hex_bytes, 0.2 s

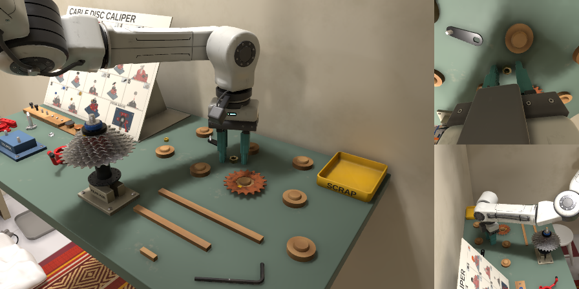R 26 381 642, 0 100 0, 98 0 -19, 35. Base. Camera 395, -1 48 88, 100 2 0

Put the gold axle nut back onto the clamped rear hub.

7FD8048077EA80D802FF9800800800
